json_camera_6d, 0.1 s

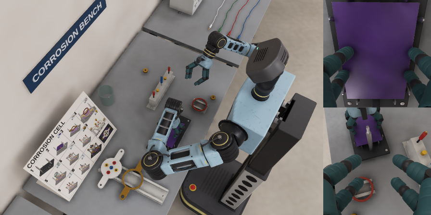R 156 -138 1528, -47 80 39, -74 -59 32, 39, tips 19 -28 131, 19 28 131, -19 28 131, -19 -28 131. L 40 115 1582, -6 55 83, -89 -41 21, 71, tips 18 48 132, 19 -39 132, -19 -49 131, -19 48 131. Base. Camera 2329, 3 -50 -87
{"right": {"position": [0.156, -0.138, 1.528], "rotation": [-0.483, 0.137, -0.865, -0.742, -0.589, 0.321], "gripper": 0.039, "thumb": [0.019, -0.028, 0.131], "index": [0.019, 0.028, 0.131], "middle": [-0.019, 0.028, 0.131], "ring": [-0.019, -0.028, 0.131]}, "left": {"position": [0.040, 0.115, 1.582], "rotation": [-0.453, 0.730, -0.513, -0.890, -0.407, 0.206], "gripper": 0.071, "thumb": [0.018, 0.048, 0.132], "index": [0.019, -0.039, 0.132], "middle": [-0.019, -0.049, 0.131], "ring": [-0.019, 0.048, 0.131]}, "base": [0.000, 0.000, 0.000]}

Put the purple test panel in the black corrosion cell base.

{"right": {"position": [0.156, -0.138, 1.528], "rotation": [-0.484, 0.138, -0.864, -0.741, -0.589, 0.321], "gripper": 0.040, "thumb": [0.019, -0.028, 0.131], "index": [0.019, 0.029, 0.131], "middle": [-0.019, 0.029, 0.131], "ring": [-0.019, -0.029, 0.131]}, "left": {"position": [0.040, 0.116, 1.584], "rotation": [-0.452, 0.727, -0.517, -0.890, -0.408, 0.203], "gripper": 0.093, "thumb": [0.018, 0.053, 0.131], "index": [0.019, -0.057, 0.130], "middle": [-0.019, -0.057, 0.129], "ring": [-0.019, 0.058, 0.129]}, "base": [0.000, 0.000, 0.000]}
